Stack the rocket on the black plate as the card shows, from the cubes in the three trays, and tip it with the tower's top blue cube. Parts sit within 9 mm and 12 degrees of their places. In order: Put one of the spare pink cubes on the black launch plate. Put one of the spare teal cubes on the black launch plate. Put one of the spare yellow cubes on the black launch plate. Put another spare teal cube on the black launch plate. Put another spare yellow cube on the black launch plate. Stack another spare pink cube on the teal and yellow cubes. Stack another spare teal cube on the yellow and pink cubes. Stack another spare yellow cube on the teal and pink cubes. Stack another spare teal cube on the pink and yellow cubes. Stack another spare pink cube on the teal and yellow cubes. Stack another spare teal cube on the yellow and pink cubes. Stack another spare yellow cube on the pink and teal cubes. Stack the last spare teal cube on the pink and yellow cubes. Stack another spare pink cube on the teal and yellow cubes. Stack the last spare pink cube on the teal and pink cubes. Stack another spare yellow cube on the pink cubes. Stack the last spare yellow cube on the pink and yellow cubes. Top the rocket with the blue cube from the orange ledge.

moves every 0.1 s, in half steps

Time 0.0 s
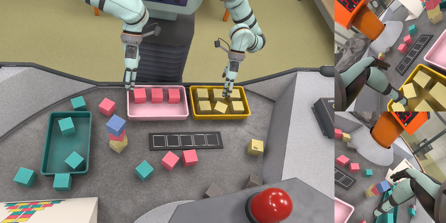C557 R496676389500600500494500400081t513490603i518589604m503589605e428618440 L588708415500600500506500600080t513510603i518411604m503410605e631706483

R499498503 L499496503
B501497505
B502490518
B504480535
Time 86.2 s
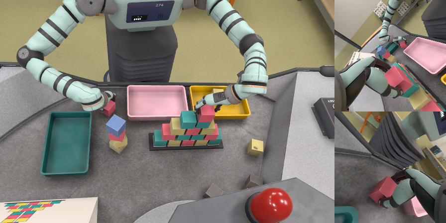C557 R469749406500600500547500588044t513511604i518568605m504568605e399699422 L563695375499600503600500509056t513494605i518426606m503426605e606674439

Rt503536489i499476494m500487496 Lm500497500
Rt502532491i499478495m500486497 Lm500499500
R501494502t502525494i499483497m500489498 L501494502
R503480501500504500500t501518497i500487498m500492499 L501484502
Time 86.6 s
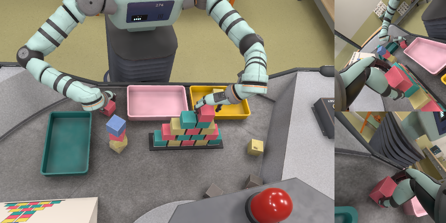C557 R469749406500600500547500588044t513511605i517568605m503568605e399699422 L563695375499600503600500509062t513498605i518423606m503424605e606673439

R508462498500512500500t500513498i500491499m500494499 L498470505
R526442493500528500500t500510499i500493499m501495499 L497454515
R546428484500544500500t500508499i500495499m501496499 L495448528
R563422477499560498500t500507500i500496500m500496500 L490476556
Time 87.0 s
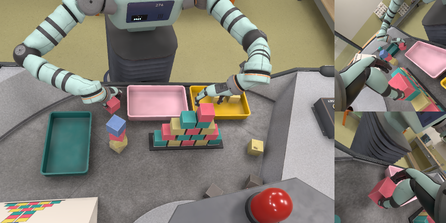C557 R476735403499600499568501573046t513509604i517568605m504568605e399694419 L562686379499600503600500509062t513498605i518423606m503424605e608669440

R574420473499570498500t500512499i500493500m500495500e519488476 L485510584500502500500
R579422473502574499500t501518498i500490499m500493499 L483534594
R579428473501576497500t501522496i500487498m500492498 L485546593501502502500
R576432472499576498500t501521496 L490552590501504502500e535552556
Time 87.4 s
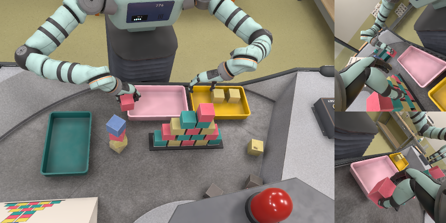C557 R493720396499600500597501526044t513510605i517567605m503567605e403690413 L559694398500600502600500508062t513498605i518423606m503424605e618676451

R574434473499574498500t501520496i500488498 L498554588e533552560
R574436473499574498500t501518497i500489498 L514558584500502500500
R576438472498576496500t501517498i500490499m500494499e562468455 L530560579500502500500
R576438472496576497500t500515498i500491499e575464454 L546560571
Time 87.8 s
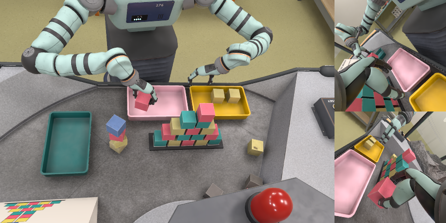C557 R509706390499600501595501470045t513510604i517567605m503567605e414682404 L563708416500600501600500506062t513498605i518423606m503424605e627686467

R576438472497574499500t500514498i500492499m500495499e589452453 L558560559500504500500
R576436472499576498500e600438458 L568556549
R578436471499576498500e611430466 L576554543
R583436468497576499500t501515498 L578554537502502499500
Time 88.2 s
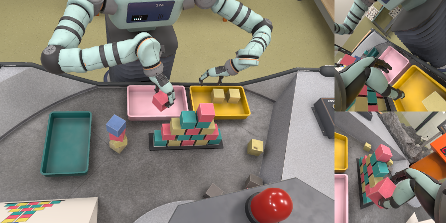C557 R526693383500600501564501423045t513510604i518567605m503567605e435668395 L578720426499600500600501505062t513498605i518423606m503424605e632690486

R585436467497574499500 L577556533
R586438469496568500500t501516498i500491499m500494499 L568554529499502498500
R580444472496562500500 L555552525499502498500
R564464476497548499500 L536544516
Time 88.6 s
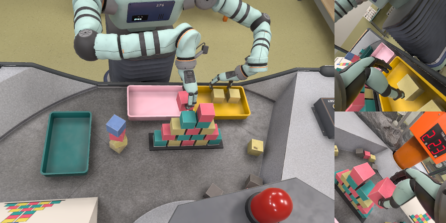C557 R542682376500600501524501403045t513510604i518567605m503567605e462650396 L592732431499600500600501503062t513498605i518423606m503424605e633692499

R545484482497532499500 L519534510
R522496490497516499500 L506518503
hold
L496496502
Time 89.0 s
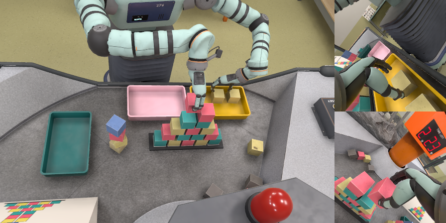C557 R549681374500600500510500400045t513510604i518567605m503567605e472647399 L595737432500600500600500503062t513498605i518423606m503424605e633694500

hold
hold
hold
hold
R496498500 L496496500
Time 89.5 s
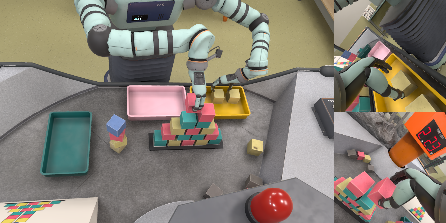C557 R549681374500600499510499400045t513510604i518567605m503567605e472647399 L595737432500600500600500503062t513498605i518423606m503424605e633694501

hold
R496496502
L498496501
hold
R498508501 L498504501
R500530500499496503500 L498516501e492522498
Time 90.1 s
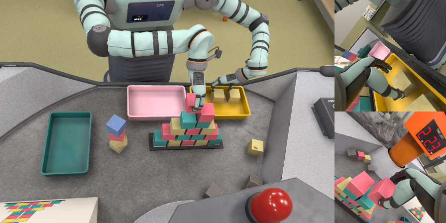C557 R549682373500600499510499400045t513510604i518567605m503567605e472648399 L594737432500600500600500503062t513498605i518423606m503424605e633695500

R502546499 L498524501
R500550500 L498528501
R497542504498498501500 L498528501
R497532504 L496526502
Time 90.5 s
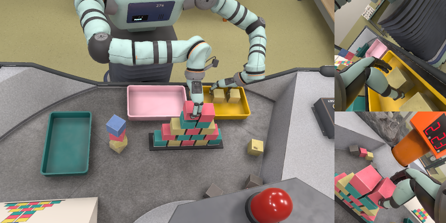C557 R549691373498600499512499401045t513510604i518567605m503567605e472654398 L594743431500600500600500503062t513498605i518423606m503424605e631700501

R496520502500500500500 L496522502t500496500i500503500m500504501
R496508502 L498514501m500504501
R498502501t501508500i500495500m500497500 L499504503t500491500i500508500m500505500
Rt499500500i500499500m500499500 Lt500496500i500508500m500505500
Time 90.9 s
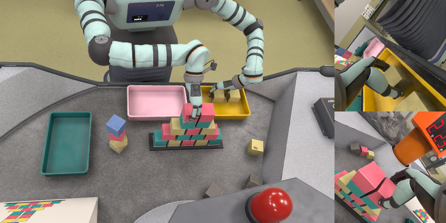C557 R549696373498600499512499401045t513509604i518567605m503567606e472656397 L594748432500600500600500503053t513494605i518427606m503428606e630702501

Rt500499500i500501500m500501500 L498498501t500497500i500503500m500505500
Rt500499500i500502500m500502500 Lt500501500m500505500
Rt500499500i500503500m500503500 Lt501485499i499509499m500504499
Rt500498500i500503500m500503500 Lt502468493i499520496m500508498
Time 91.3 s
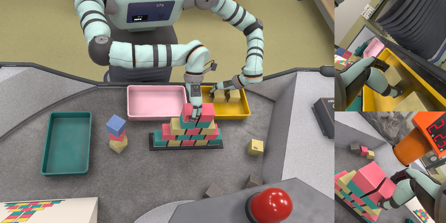C557 R549696373498600499512499401050t513507604i518569605m503569606e472656397 L594748432500600500600500503046t513491605i518432606m503432606e630702501

Rt500493500i500507500m500508500 Lt503458485i499527492m500513496
Rt500495500 Lt503463488i500524494m500512497
Lt502467491i500523495m501513497
Lt501474494i500519497m501510498
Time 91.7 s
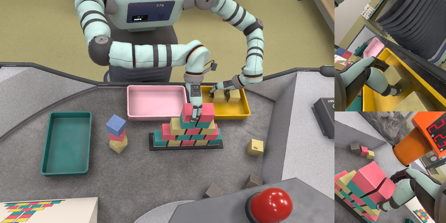C557 R549696373498600499512499401062t513502604i518576605m503577606e472656397 L594748432500600500600500503043t513489605i518433605m503432605e630702501

R496490502 L498486501t501481497i500513498m500508499
R496476502500496500500 L498470501500496500500t501486498i500510499m500506499
R489460501500488500500 L495448496500486500500t500490499i500508499m500505499
R478446501500476500500 L488424486500476500500t500492499i499506499m500504499
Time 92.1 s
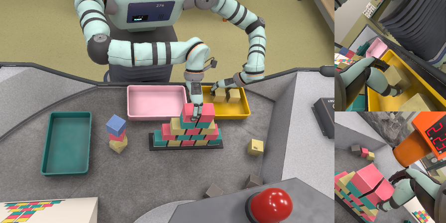C557 R549692373498600499516499401062t513502604i518576605m503577606e470654397 L594742431500600500600500508045t513490605i518433606m504432605e631699501

R455448497502464499500t500497500i500503500m500503500 L479404470500462500500t500493499i499505499m500503499
R429462491502454499500 L472390454500450500500t501488498i500507499m500504499e513458474
R414482486502448499500e391542485 L465384441498442501500t501482498i500510499m500506499
R410500486502446499500i500501500e391556494 L461386433498436501500t502476496i500514498m500508499
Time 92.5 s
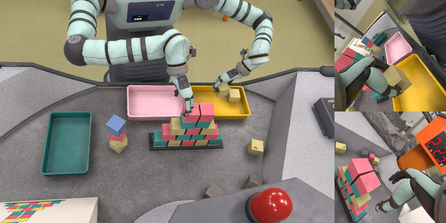C557 R536684371499600499547499412068t512499604i518579605m503580606e451657394 L589719421501600500591499542045t513490604i518433605m504432605e635688496

R411514488502446499500 L458392427498434501500t502477496
R411520488502444499500 L456394424498432501500t502479496
R408526487503448501500 L455396422498432501500t502480497i499513498m500507498
R404530487503454501500 L453398419498432501500t501482497i499512498e473448394
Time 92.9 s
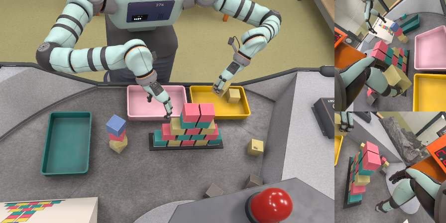C557 R519687369500600499576499435068t512499604i518579605m503580606e429668396 L581699407501600501563499577044t513490604i518433605m504432605e634674479

R402534488503468501500 L451402415498432501500t501483498i499511499m500506499e460448385
R403534485500484500500 L450404413498434501500t501485498i500510499
R406532488 L450414413497442499500m500505499
R415528490 L449432416496450497500i500509499
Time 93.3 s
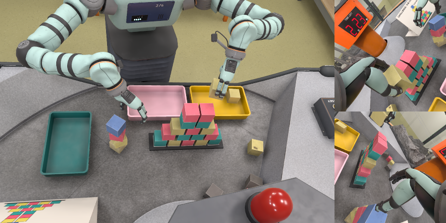C557 R496696365501600499587499451068t512499604i518579605m503580606e411674404 L569677385499600501514499599045t513490605i518433605m503432605e623660456

R432522492 L459466434496460497500t500486498
R449516494 L474508457497472499500
R470510499 L490524478497484499500
R489502501501500502500 L499514494t500484498i500510499m500506499
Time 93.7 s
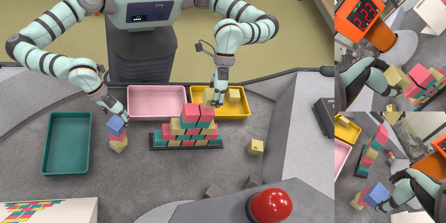C557 R484700363501600499587499451068t512499604i518579605m503580606e402675410 L562675375500600500491500600045t513490604i518433605m503432605e614656445

Lt501483498i500511499
hold
hold
hold
hold
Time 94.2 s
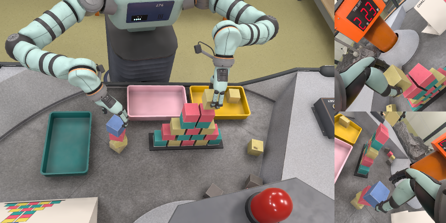C557 R483700363500600500587500451068t512499604i518579605m503580606e402675410 L562676374500600499491501600045t513490604i518433606m503432605e614656445

R504496503 L502498504
hold
L502498504
Lt501484498i499510498
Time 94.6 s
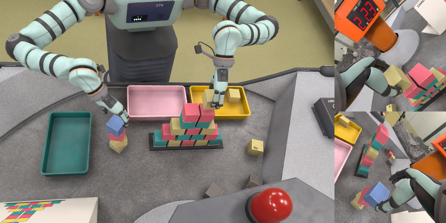C557 R484700363500600500587500451068t512499604i518579605m503580606e402675410 L563676375500600499491501600045t513490604i518433606m503432605e614657445

hold
L499500503
L501514502501500502500i500510499
L501530502499500503500
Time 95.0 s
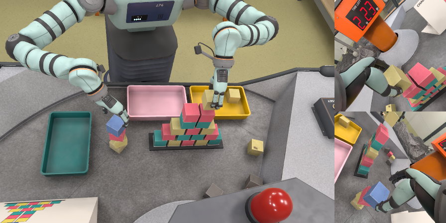C557 R484700363500600500587500451068t512499604i518579605m503580606e402675410 L563678374500600500491500600045t513490604i517433605m503433605e614658445

L501532502t501483498i500511499
L501526502
L499516503
L499506503t500487498i500508499m500504499
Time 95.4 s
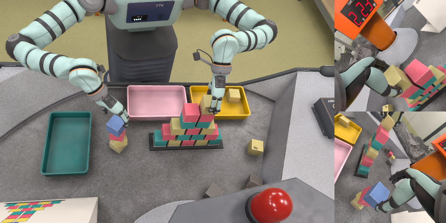C557 R484700363500600500587500451068t512499604i518579605m503580606e402675410 L563684374499600499491501600045t513490604i518433605m503433605e615661446

Lt500496500i500503500m500502500
Lt500501500i500499500m500499500
Lt500501500
Lt500501500i500498500m500498500
Lt500502500i500498500m500497500
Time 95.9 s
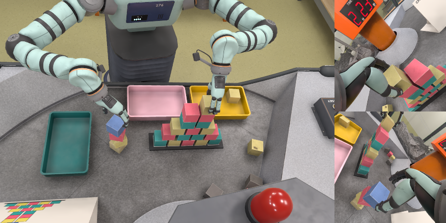C557 R484700363500600500587500451068t512499604i518579605m503580606e402675410 L563685374499600499491501600049t513492604i518431605m503431605e615662446

Lt500505500i500494500m500494500
Lt500506500i500493500m500493500
Lt500504500
hold
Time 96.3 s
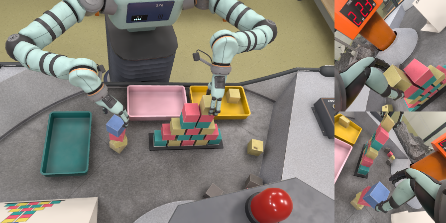C557 R484700363500600500587500451068t512499604i518579605m503580606e402675410 L563685374499600499491501600061t513498604i518424606m503424605e615662446

L502494504
L502480504500502500500
L501460506500506500500t500498500i500502500m500502500
L507436512500516500500t500493500i500503500
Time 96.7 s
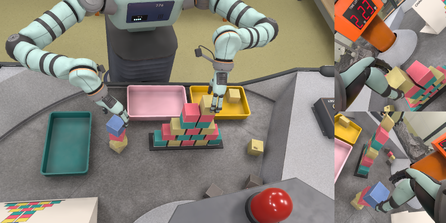C557 R484700363500600500587500451068t512499604i518579605m503580606e402675410 L563679375499600499494501600060t513497604i518425605m503424605e615659446

L519426526500528500500t500498500i500501500
L547450556500538500500e542504548
L570490582500546500500
L580530591500554500500
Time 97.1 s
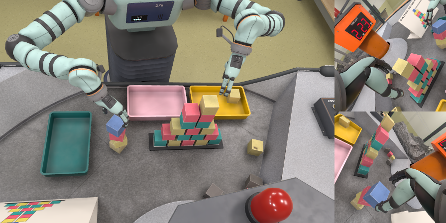C557 R484700363500600500587500451068t512499604i518579605m503580606e402675410 L574672388499600499525501597057t513495604i518425605m503425605e624659457

L577560590502558499500
L572576586502558499500
L568582581503560501500e531558602
L565588581504560500500e518558586
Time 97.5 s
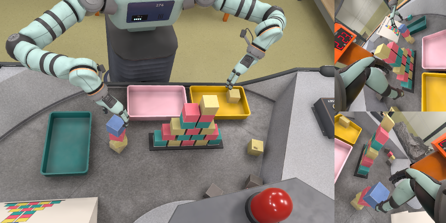C557 R484700363500600500587500451068t512499604i518579605m503580606e402675410 L588687404499600499560502580058t513496604i518425605m503425605e635671482

L564592579504560498500e509554575
L565594576502560499500
R498496501 L561596574502560499500
L557600571504558498500
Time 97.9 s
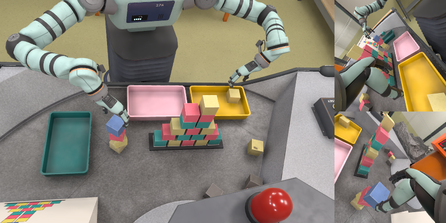C557 R484700363500600500587500451068t512499604i518579605m503580606e402675410 L604710422499600499592501540058t513496604i518425605m503425605e636682498

L554602569504554498500
L545600557504546498500
L535594547503540496500e486548508
L522576531501530497500
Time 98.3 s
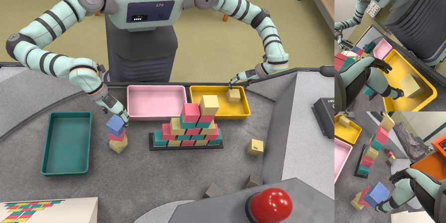C557 R484700363500600500587500451068t512499604i518579605m503580606e402675410 L612729432499600499599501511058t513496604i518425605m503425605e634691504

L510556518502520499500
L502530508
hold
L499498503
hold
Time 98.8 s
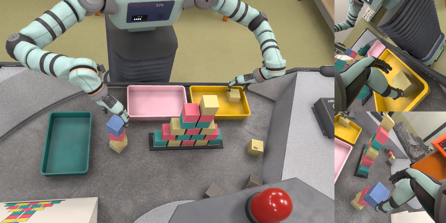C557 R484700363500600500587500451068t512499604i518579605m503580606e402675410 L614737434499600500600501502058t513496604i518425605m503425605e633695504

L499500503
L499514503
L498530501499500498500
L496536502
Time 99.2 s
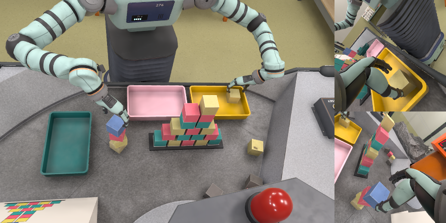C557 R484700363500600500587500451068t512499604i518579605m503580606e402675410 L614740434500600500600500502058t513496604i518425605m503425605e632697504

L499536503t500498500i500502500m500503500
L499524503t500495500m500502500
L498510501t501486500i500509500m500505500
L498502501t500496500i500504500
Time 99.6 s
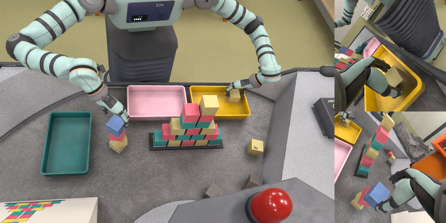C557 R484700363500600500587500451068t512499604i518579605m503580606e402675410 L614747434500600500600500502049t513490605i518429606m503428605e630701504

Lt500501500i500504500m500505500
Lt500492499i500506499m500503499
Lt502473495i499516498m501507499
Lt504459486i499524495m501511497
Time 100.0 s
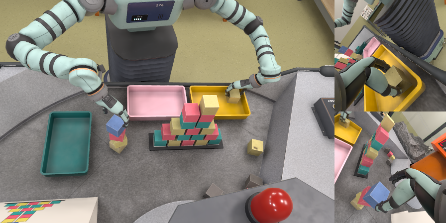C557 R484700363500600500587500451068t512499604i518579605m503580606e402675410 L614747434500600500600500502045t513489605i518432605m503431605e630701504

L498494501m500512497
L496478502500498500500t503465489
L491460500500494500500t502471492i500521496m500511498
L476440497500486500500t501477495i500516498m501509499
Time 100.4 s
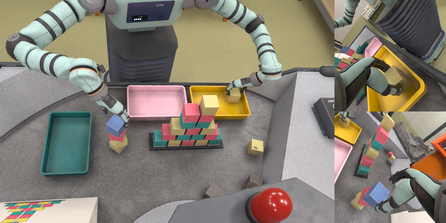C557 R484700363500600500587500451068t512499604i518579605m503580606e402675410 L613743434500600500600500504043t513487605i517431605m503430605e631699504

L455424493500476500500t500484497i500512499m501506499e510474506
L430412489500466500500t500488498i500509499m500505499e509474504
L411404483499458503500t500491499i500507500m500504500e511470496
L401404482499454503500t500493499i500505500m500503500e512466484
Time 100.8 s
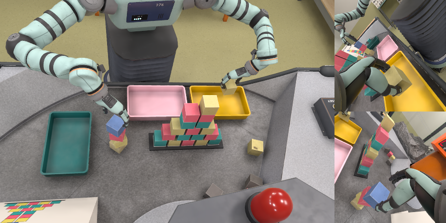C557 R484700363500600500587500451068t512499604i518579605m503580606e402675410 L602727432501600500597499524045t513488605i518431605m503430605e634692505

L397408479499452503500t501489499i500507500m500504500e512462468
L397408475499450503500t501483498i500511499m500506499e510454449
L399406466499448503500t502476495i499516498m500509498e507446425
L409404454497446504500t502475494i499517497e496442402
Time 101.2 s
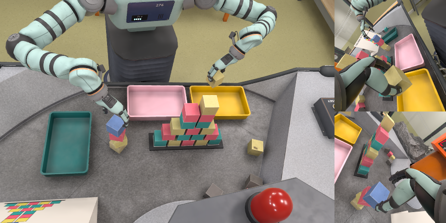C557 R484700363500600500587500451068t512499604i518579605m503580606e402675410 L580707426501600501582498558045t513488605i518431606m503430606e636680494

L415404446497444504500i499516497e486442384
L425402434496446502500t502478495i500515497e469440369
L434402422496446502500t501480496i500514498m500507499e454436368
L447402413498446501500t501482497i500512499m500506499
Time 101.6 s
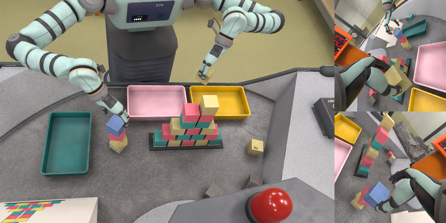C557 R484700363500600500587500451068t512499604i518579605m503580606e402675410 L561685410501600501547499588044t513488605i518431605m503431605e630666468

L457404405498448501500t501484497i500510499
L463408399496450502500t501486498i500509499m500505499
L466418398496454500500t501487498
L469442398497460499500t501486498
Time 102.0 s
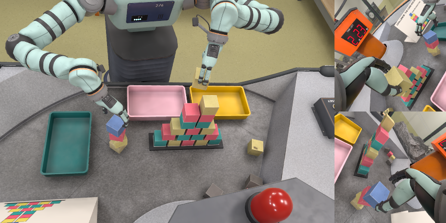C557 R484700363500600500587500451068t512499604i518579605m503580606e402675410 L553668391500600501516499599045t513488605i518431605m503431605e614649447

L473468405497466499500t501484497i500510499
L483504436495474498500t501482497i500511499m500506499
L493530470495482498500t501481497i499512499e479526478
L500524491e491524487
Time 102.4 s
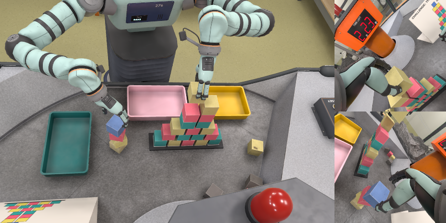C557 R483700363500600500587500451068t512499604i518579605m503580606e402675410 L548666374500600501492499600044t513488604i518431605m503431605e603647439

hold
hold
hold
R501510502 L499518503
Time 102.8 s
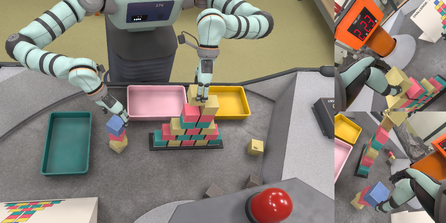C557 R484700363500600500587500451068t512499604i518579605m503580606e402675410 L548667373501600500491500600044t513488604i517431605m503431605e603648438

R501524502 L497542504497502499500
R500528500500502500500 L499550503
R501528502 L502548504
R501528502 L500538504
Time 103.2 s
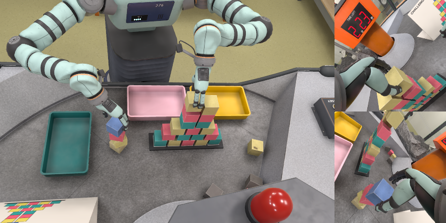C557 R484706363500600500587500450068t512499604i518579605m503580606e402678411 L548678373501600499492501600044t513488604i517431605m503431605e605654438

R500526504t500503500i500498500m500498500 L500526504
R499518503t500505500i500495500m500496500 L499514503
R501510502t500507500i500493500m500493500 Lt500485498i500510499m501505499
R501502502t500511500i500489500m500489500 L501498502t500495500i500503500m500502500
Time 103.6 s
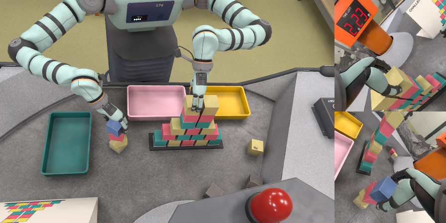C557 R484711363500600500587500450062t513502604i518576605m503577606e402681412 L548682374501600499492501600044t513488604i517431605m503431605e606657438

Rt500505500i500497500m500499499 Lt500501500i500499500m500499500
Rt501519498i500489499m500495499 Lt500501500i500498500
Rt500499500i500500499m500495500 Lt500501500i500498500m500498500
Rt501512499i500490499m500494500 Lt500502500i500498500m500497500
